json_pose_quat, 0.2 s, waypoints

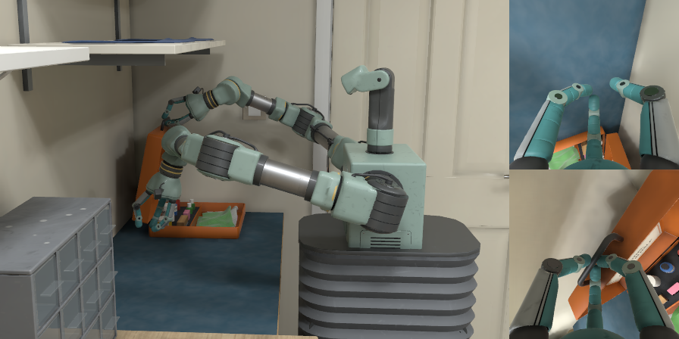R 663 -512 360, 90 -6 -43, -43 -1 -90, 8, tips 0 -13 145, 9 8 145, -9 7 145. L 616 -62 137, 34 0 -94, 82 49 29, 23, tips 0 35 147, 10 -6 146, -10 -6 147. Base. Camera 220 1560 643, 7 -98 -21, -100 -7 0
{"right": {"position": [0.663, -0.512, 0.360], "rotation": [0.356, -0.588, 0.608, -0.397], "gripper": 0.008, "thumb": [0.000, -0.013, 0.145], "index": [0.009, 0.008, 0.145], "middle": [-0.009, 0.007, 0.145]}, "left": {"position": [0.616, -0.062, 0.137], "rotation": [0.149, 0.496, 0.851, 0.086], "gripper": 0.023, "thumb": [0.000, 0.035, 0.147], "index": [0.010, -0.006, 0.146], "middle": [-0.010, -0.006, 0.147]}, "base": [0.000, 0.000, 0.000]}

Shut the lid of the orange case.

{"right": {"position": [0.637, -0.511, 0.358], "rotation": [0.363, -0.586, 0.604, -0.399], "gripper": 0.000, "thumb": [0.000, -0.006, 0.141], "index": [0.008, -0.001, 0.143], "middle": [-0.008, -0.002, 0.142]}, "left": {"position": [0.615, -0.061, 0.138], "index": [0.010, -0.006, 0.147]}}
